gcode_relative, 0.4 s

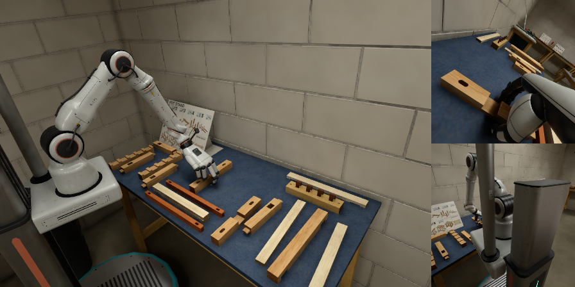R 596 -43 23, 5 0 -100, 23 -97 1, 58, tips 21 26 177, 34 105 178, 9 105 177, -14 57 92, -30 56 85. Base. Camera 96 -1011 804, 45 76 -47, 83 -55 -10

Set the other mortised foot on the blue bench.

G91 G1 X-7.2 Y-30.0 Z47.7 A0.2 B0.7 C0.0 S68.4
M100 (thumb) -0.1 0.6 0.2
M100 (index) 0.0 2.5 0.0
M100 (middle) 0.0 2.5 0.0
M100 (ring) 0.0 -0.1 1.4
